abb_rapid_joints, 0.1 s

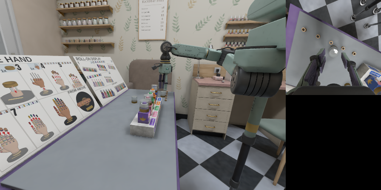R joints 102 101 -78 108 -76 98 -18, 545 -331 79, 0 1 -100, -44 90 1, 48. Torso joints 556. Base. Camera 497 505 263, 21 -94 -28, -97 -22 1
MoveAbsJ [101.6,100.7,-78.2,108.3,-75.7,97.6,-17.5], vmax, fine, tool0;
g_MoveTo 47.7;
Set_torso [556.0];
Set_base [0.0,0.0,0.0];

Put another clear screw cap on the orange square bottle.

MoveAbsJ [101.7,100.5,-78.6,108.7,-76.0,97.2,-17.2], vmax, fine, tool0;
